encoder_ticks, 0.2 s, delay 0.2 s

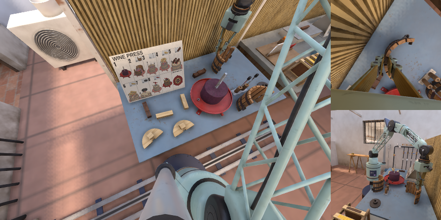R joints -31 49 76 0 55 26, 825 483 879, 0 0 -100, 9 -100 0, 12. Torso joints 37. Base. Head 45 66. Camera 23 252 1443, 29 29 -91, 70 -71 0
1692,2610,2913,2047,2671,2344,12,37,0,0,2048,2556,2797

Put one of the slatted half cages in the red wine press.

1695,2552,2950,2049,2691,2227,0,37,0,0,2048,2556,2797
